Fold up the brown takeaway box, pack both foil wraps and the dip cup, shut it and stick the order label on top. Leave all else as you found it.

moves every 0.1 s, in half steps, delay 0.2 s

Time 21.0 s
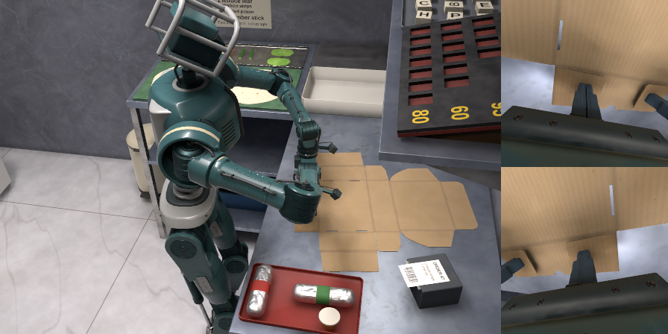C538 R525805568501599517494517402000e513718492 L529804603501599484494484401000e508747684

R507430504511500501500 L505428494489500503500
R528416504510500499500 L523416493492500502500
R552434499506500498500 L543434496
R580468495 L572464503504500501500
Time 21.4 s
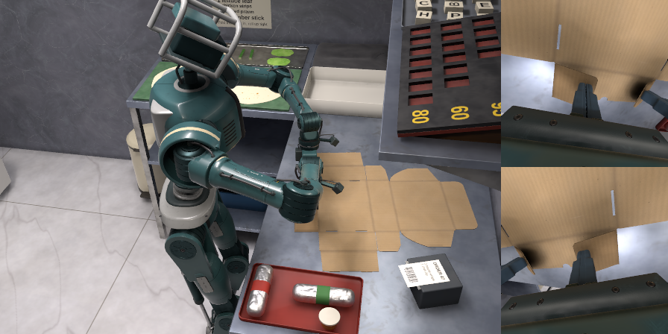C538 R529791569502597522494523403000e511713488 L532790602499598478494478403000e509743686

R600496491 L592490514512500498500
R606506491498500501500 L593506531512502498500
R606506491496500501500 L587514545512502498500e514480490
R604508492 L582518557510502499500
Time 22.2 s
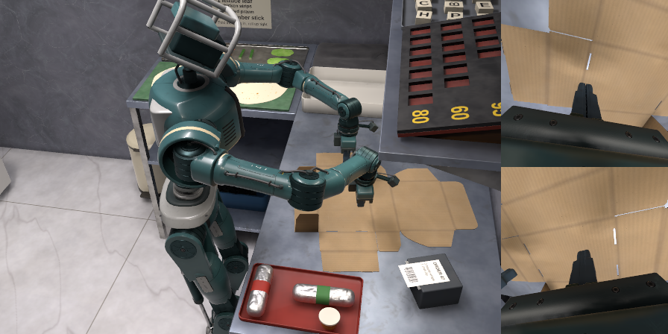C538 R571793566501598520494520402000e519718504 L566792619499600492491492401000e517736679

R561570496496502499500 L579522562512504498500
R534556496 L579520560510504499500
R512534498 L573524555510502497500
R501520498 L549538538508502498500
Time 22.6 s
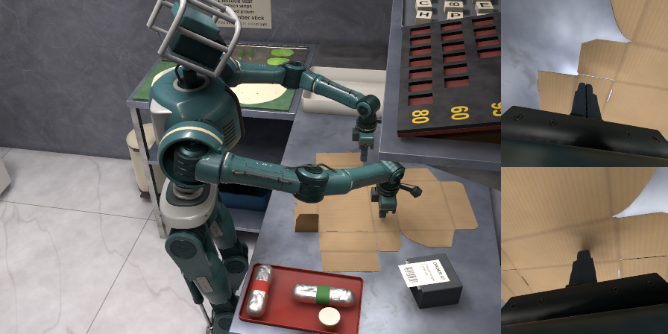C538 R584806565500598518493518402000e521728521 L585797634499600500489500401000e520734673

R498520501 L523550514
L509548502
R498520501 L504536499
L502520499
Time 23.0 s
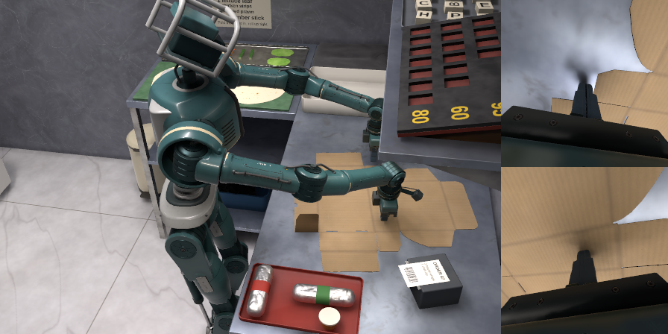C538 R584806565501598518493518402000e521729522 L589806637499600503488503401000e522737665

hold
hold
L499512490
L497510482
L496508472
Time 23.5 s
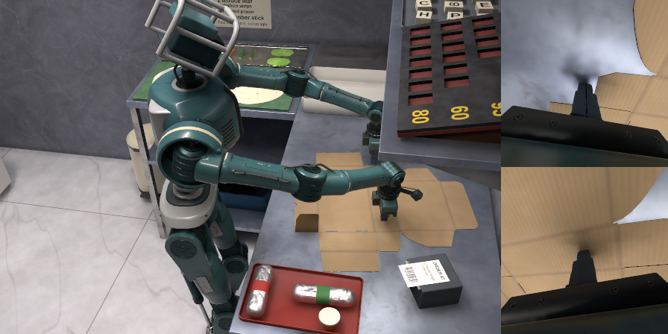C538 R584806565502598517493517402000e521729522 L589806637500600503488503401000e522737665

L495508464498502499500e503498495
L498502471498502486500
L498496478494502475500
L498492478492496467500
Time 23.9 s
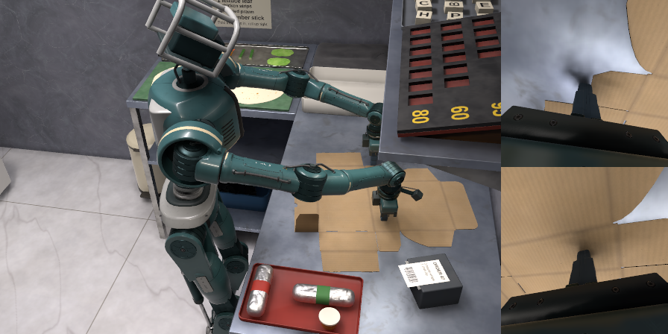C538 R584806565501598517493517402000e521729522 L589806635503600504489505401000e522737667

L497486476488492468500
L496478474482494482500
L496472472475498495500
L497466468467502502500
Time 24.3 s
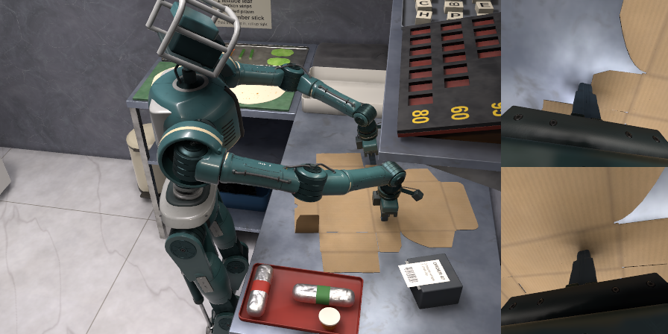C538 R585806564501599517493517402000e521729522 L589803634525597502494504400000e516737679

L497462461461502503500
L496462453459502508500
L495468443462504511500
L496480437481504514500
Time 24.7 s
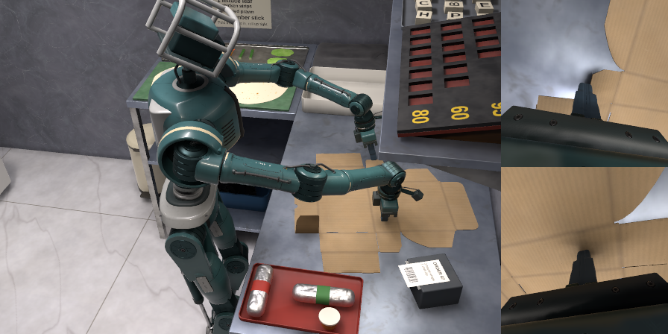C538 R585806564501599517493517402000e521729522 L588793628524594476495477403000e514737683

R497520503 L497488434501506516500
L499502434510506518500
L499514435510504518500
L499530435506504519500
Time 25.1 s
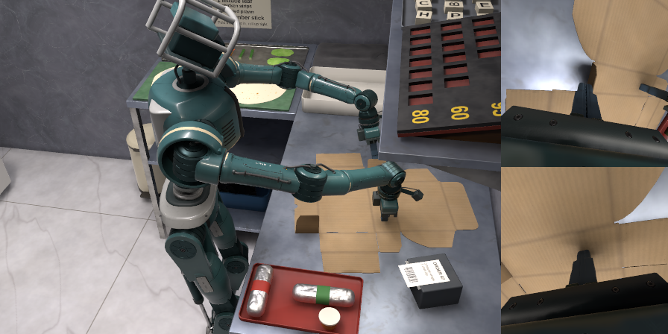C538 R585806564501599517493517402000e521729522 L587791614511595471494472404000e519737673

R496514501 L498546438503506518500
R495492485496498501500 L498554452505504511500e514504427
R495468464492498500500 L499552469507500504500
R495470435490498501500 L500538485510500499500
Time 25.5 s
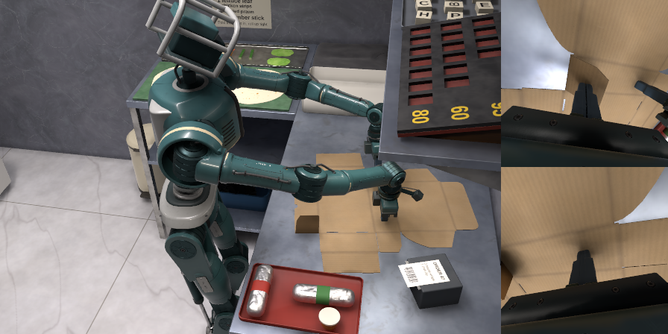C538 R584806564501599517494517402000e521728520 L587798602499597474494474404000e524738655

R493488414488496502500 L498526494512500498500
R494504404488496502500 L500518500
R496508403488496502500 L500518500504500499500
R497508405486496502500e488486460
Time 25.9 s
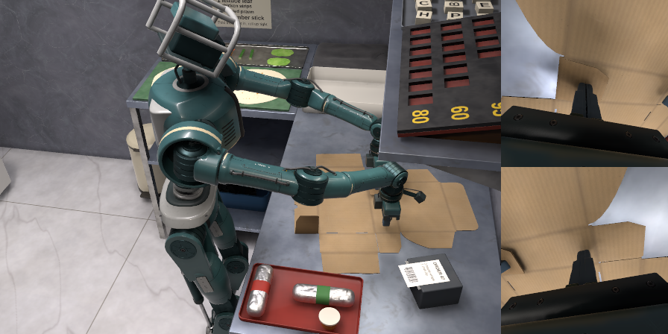C538 R583802546500600507496507400000e520723509 L587804599499598482495481402000e525738649

R496508409485496500500
R498514425490496501500
R498522446492496502500
R500528473
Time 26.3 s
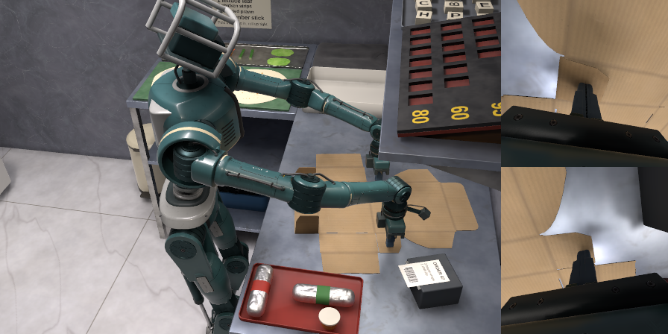C538 R582803529500600499499499400000e517722501 L587804599499598483494483402000e525738649

R502526493
R502516501
hold
R501514502
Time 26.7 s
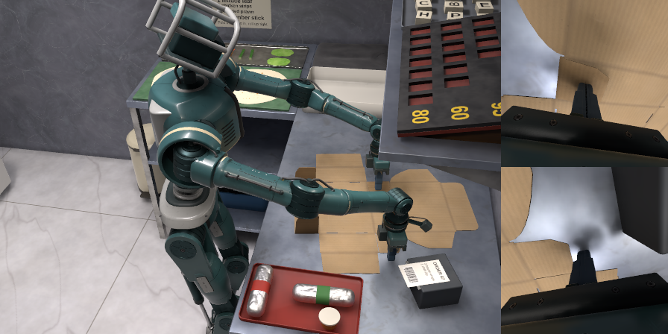C538 R582807523500600496500496400000e517724501 L587804599500598482494482402000e525738649

hold
R501512504
R502510514
R502508527500498500500
R503506537
R503506537501498498500
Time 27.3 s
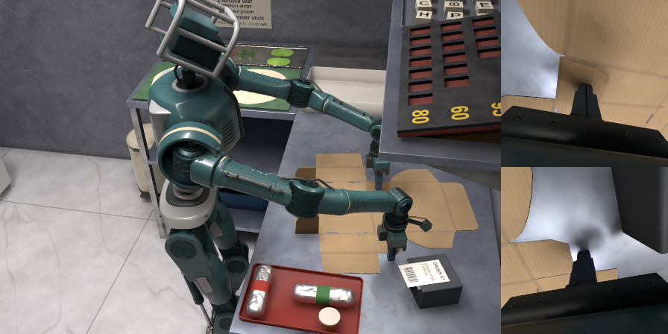C538 R582807525500600495501495400000e517724502 L587804599500598483494483402000e525738649

R503500524500498487500
R503494524503498474500
R503488524504504465500
R501484523509508466500
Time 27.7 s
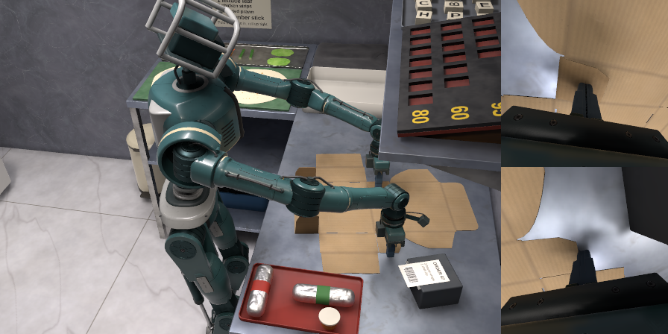C538 R582806527510599493500493400000e516721498 L587804600500599483494483402000e525738649

R500478527516506478500
R501472531525502493500
R502466535533498498500
R502462541539496499500
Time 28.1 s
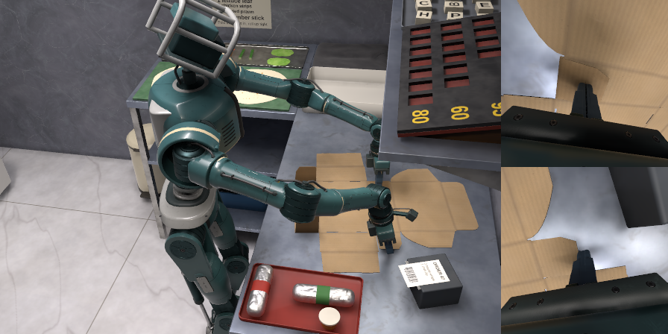C538 R582801528526597500494501400000e512717489 L587804600500599483494483402000e525738649

R502464548542496502500
R502470556537496506500
R504480563520496511500
R507486565503494516500
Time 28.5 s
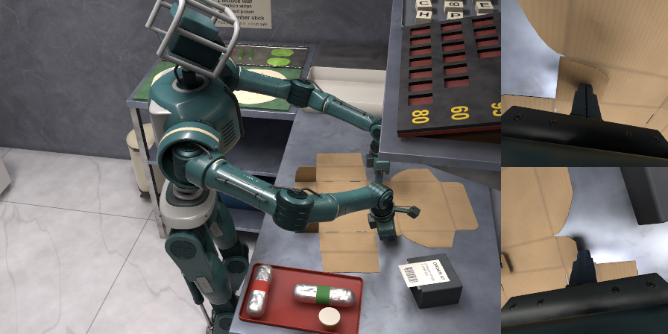C538 R582793537524593526495528404000e509718484 L587804600500599483494483402000e525738649

R506502567495494518500
R507514565493496519500
R506532563496496520500
R506546561498494520500
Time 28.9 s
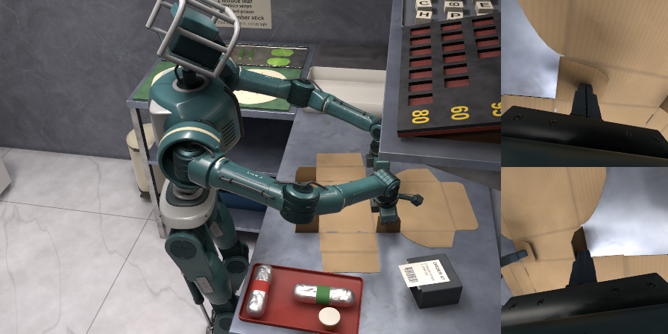C538 R583792551511596526495527404000e516719498 L587804600500599483494483402000e525738649

R504554549496496514500
R503554532493500504500
R503544516490500501500
R503530503487500500500
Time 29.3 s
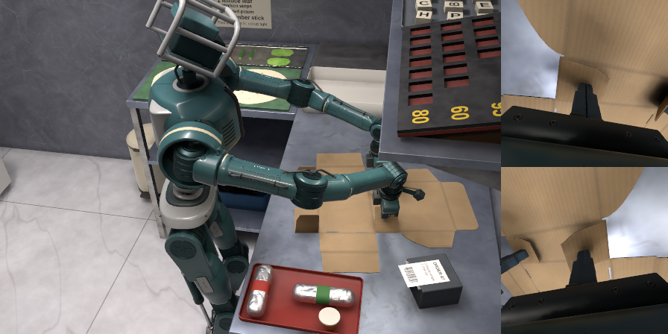C538 R583801562500597523495523403000e521726514 L587804600500599483494483402000e525738649

R502518499
hold
hold
B497501499
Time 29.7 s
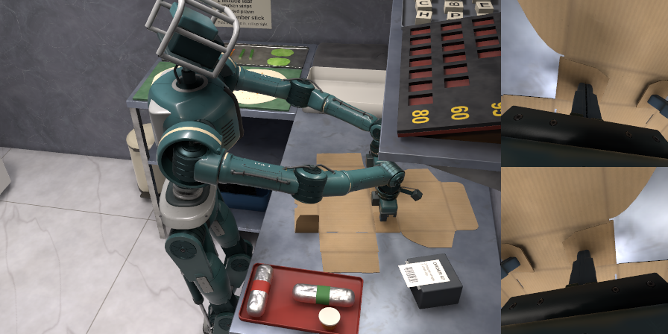C538 R583805563501599517495517402000e521727518 L587804600500599483494483402000e525738649

B489506495
B478512489
B467519483
B457524479
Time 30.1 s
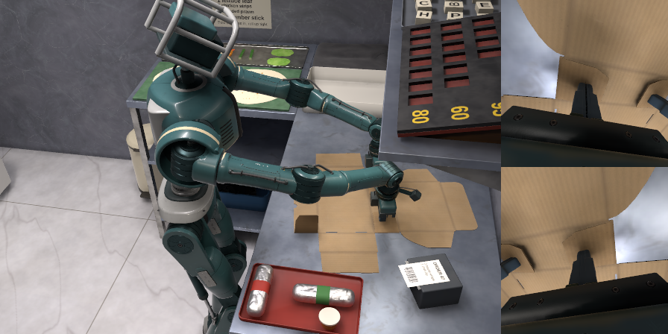C538 R580805563502598517494517402000e516727519 L584804600500598483493483402000e522737650

B451528477
B447530475
B447531474
B448530474
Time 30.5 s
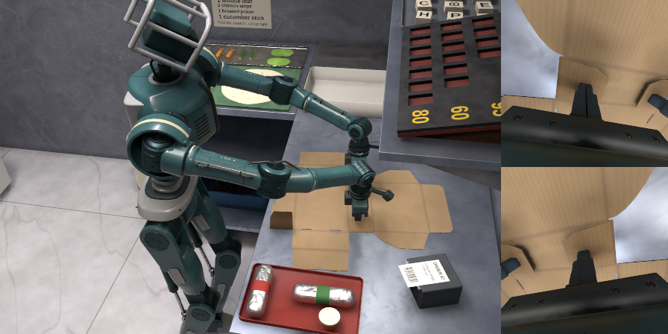C538 R557805566503599517487517402000e491727527 L564804603499598483486483403000e506738657

B452527476
B459523480
B468518484
B478512489
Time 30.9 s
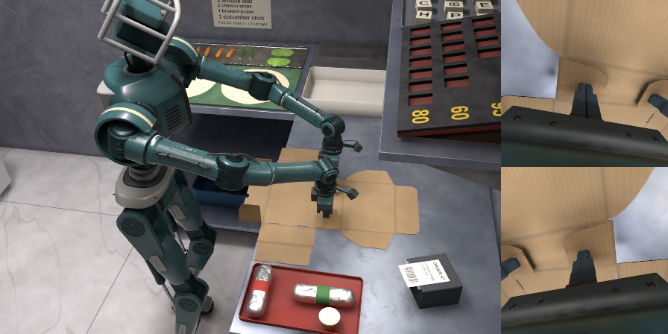C538 R535805571505599516480517404000e466727537 L544804607498598483479483404000e490738665

B490506495
hold
hold
hold
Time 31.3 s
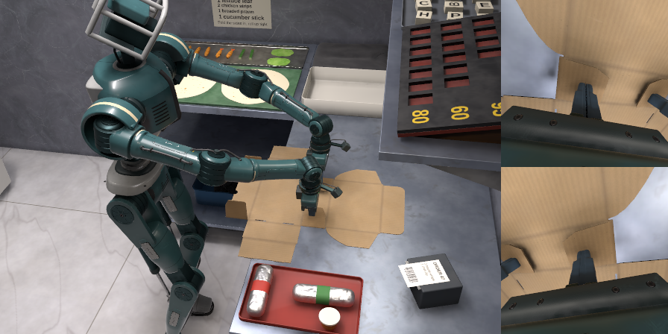C538 R528805573504599516478517404000e459727540 L538804609497598483477483404000e486738668

L499516496499500502500
hold
hold
R507474508506500500540 L497476482495498504500
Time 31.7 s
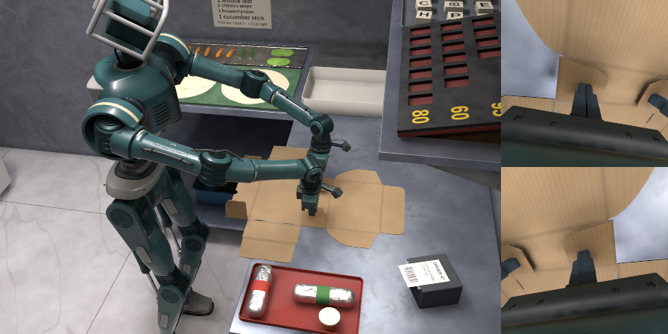C538 R528805573504599516478517404000e459727540 L538804609496598483477483404000e486738668

R509434516508500500540 L492434473490498503500
R490414516506510500540 L480410487489498497500
R465422515505522503540 L463414509489496491500
R461452516506528505540 L447440533489496493500
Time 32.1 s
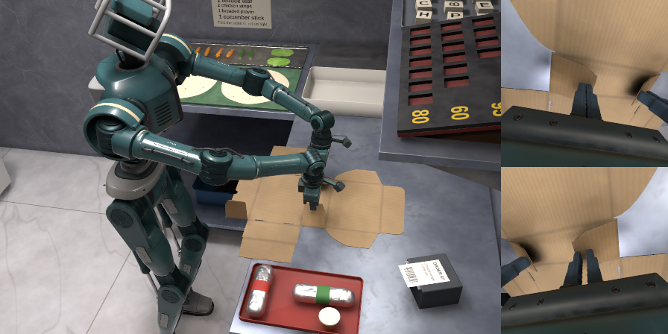C538 R527791576504598521473521406023e459721535 L535790606498597477478477405000e488735673

R469484522507532508540 L434466553491498497500e487498610
R472504525509532510540 L428482566492500500500
R475508526511532507540 L425486570492500502500
R473508527509534508532 L420490566494500502500
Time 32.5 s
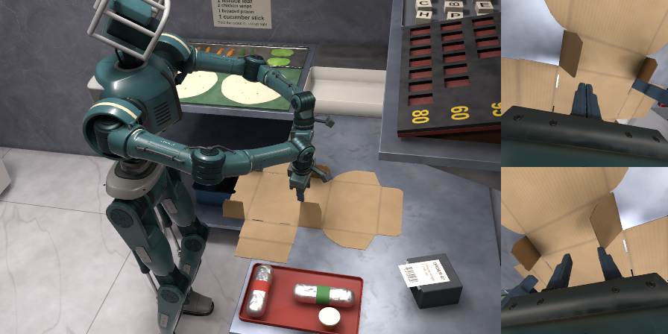C538 R520787580504597525450524417059e456716528 L521782617502596470478471407000e485734696

R475508526509534508500 L415492557
R475508526511532507500 L407496547
R475510526511532507500 L402498536503500503500
R476510526509534510500 L400498528506502505500e477492542
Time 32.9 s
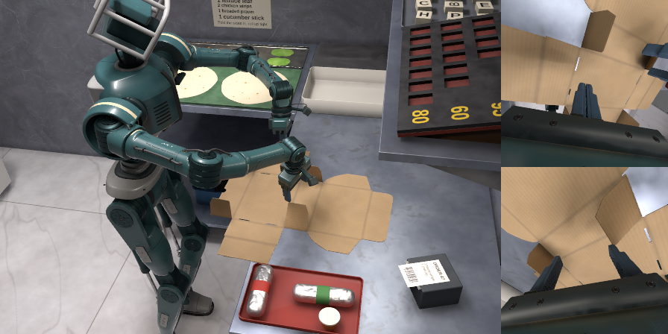C538 R515789586506595529432525431086e454716525 L504780627502595469479470407000e477735715

R481512527509534510500 L400500528
R485512525509532510500e500502500 L398500529505500503500
R489512524509530510500e501504502 L398502529505500503500
R493512525512532511500e504506505 L409518523507502502500
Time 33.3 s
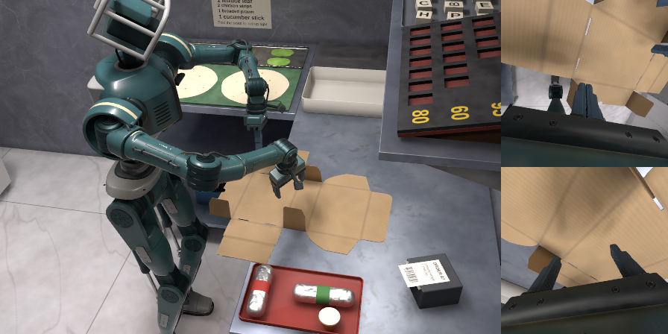C538 R510791591507594534415523453086e453717524 L483780633501596472479473406000e472734723

R493516525512532511500e501512504 L424542517511502503500
R496516522510530512500e502512506 L452568508515500502500
R496516522510530514500 L481586499516500499500
R496518522510532514500 L495566497513502500500
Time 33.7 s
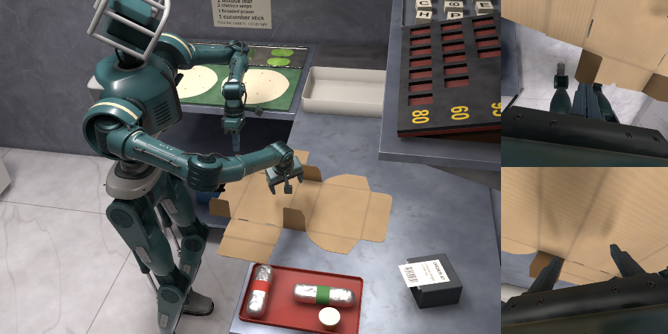C538 R509795597508591540404517479086e454719525 L466792637500598481479482404000e469738723

R498516521510532512500
R499514523512530511500 L500504500
R497516524512530511500 L500500500
R499516523510530512500
